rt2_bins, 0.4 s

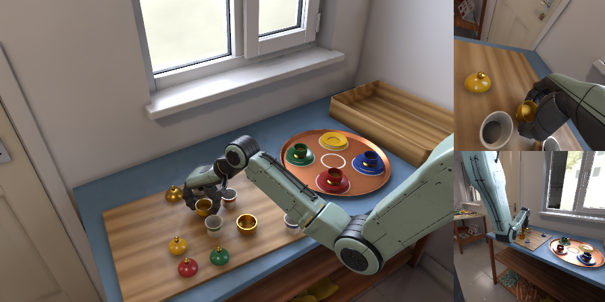R 620 210 807, 0 0 -100, 86 51 0, 46, tips 20 23 148, 31 87 150, 8 88 149, -13 49 76. Base. Camera -27 502 1543, 69 -41 -60, -54 -84 -4

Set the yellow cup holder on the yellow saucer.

0 129 116 164 128 128 124 186 128 129 128 128 128 128 128 127 128 128 128 124 128 128 128
